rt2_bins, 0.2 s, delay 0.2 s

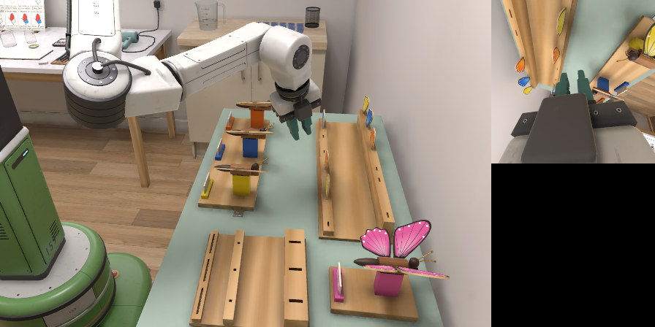R 733 -94 176, 20 31 -93, -90 -31 -29, 20. Base. Camera 630 -910 638, -2 83 -56, 100 2 -2

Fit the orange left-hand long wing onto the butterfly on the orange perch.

0 143 139 121 118 142 105 202 128 128 128
